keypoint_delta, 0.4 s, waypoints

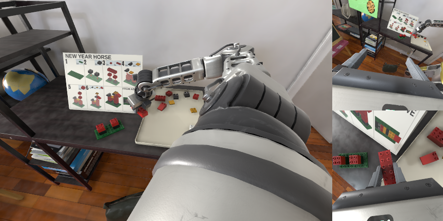R -129 437 486, -28 91 31, 74 0 68, 31. L -436 248 -303, -9 34 94, 99 -4 11, 110. Base. Head -62 43. Camera 524, 0 68 74, 100 0 0

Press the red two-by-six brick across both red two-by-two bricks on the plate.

R454497508500498466435498436 B500500500
